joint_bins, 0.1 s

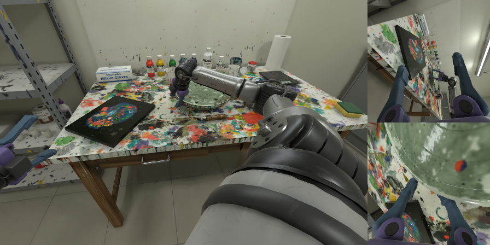R joints 30 73 -24 89 -121 70 124, 534 -605 806, 46 -22 -86, -77 38 -51, 50. L joints 38 6 -40 94 -135 36 77, 590 -95 905, 57 -82 -10, 6 -9 99, 100. Torso joints 99. Camera 91 -70 1201, 47 -64 -62, -81 -59 0

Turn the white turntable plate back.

133 126 128 129 126 133 129 127 128 128 128 128 128 128 128 255 128
